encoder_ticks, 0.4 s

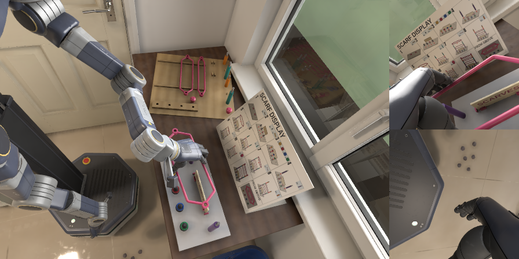R joints 72 1 -70 17 -13 -38 30, 65 -225 464, -81 12 -58, 50 -38 -78, 96, tips 15 -12 123, 21 106 124, 4 106 125, -13 107 122, -28 104 102. L joints -24 55 -52 64 0 -98 82, 516 -125 950, 6 0 -100, -94 -33 -6, 96, tips 15 11 123, 22 -104 125, 3 -103 126, -13 -103 122, -27 -98 106. Torso joints 636. Base. Camera 438 -405 1656, 12 51 -85, 99 -5 12
2867,2055,1254,2245,1898,1615,2393,96,15,-12,123,21,106,124,4,106,125,-13,107,122,-28,104,102,1780,2671,1462,2781,2050,935,2985,96,15,11,123,22,-104,125,3,-103,126,-13,-103,122,-27,-98,106,636,0,0,2048

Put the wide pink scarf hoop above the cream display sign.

2884,2050,1266,2248,1876,1615,2385,96,15,-12,123,21,106,124,4,106,125,-13,107,122,-28,104,102,1779,2671,1462,2781,2050,934,2985,84,15,-2,126,22,-100,126,3,-98,126,-13,-100,122,-28,-100,105,636,58,14,1989
